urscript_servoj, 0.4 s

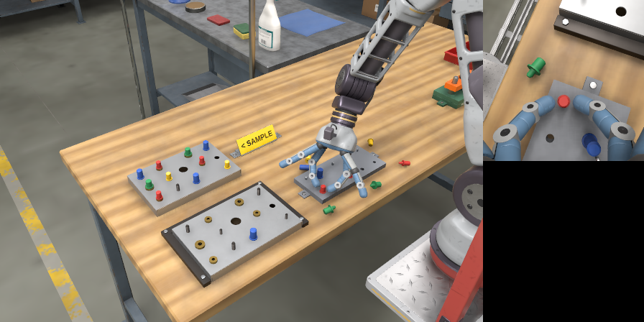R joints 0 19 136 44 50 -58, 612 136 46, -21 53 -82, 93 37 0, 126, tips 18 -102 129, 18 105 127, -18 18 147, -18 -18 147. Torso joints 383. Camera 73 761 757, 64 -46 -62, -59 -80 -2
servoj([-0.0068, 0.3236, 2.3662, 0.7757, 0.8699, -1.0117])
rq_move(0)
set_thumb([0.018, -0.102, 0.129])
set_index([0.018, 0.105, 0.127])
set_middle([-0.018, 0.018, 0.147])
set_ring([-0.018, -0.018, 0.147])
set_torso([0.383])

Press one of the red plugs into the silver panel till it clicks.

servoj([-0.0099, 0.3312, 2.3709, 0.7851, 0.8591, -1.0219])
set_thumb([0.018, -0.101, 0.130])
set_index([0.018, 0.106, 0.126])
set_ring([-0.018, -0.018, 0.146])
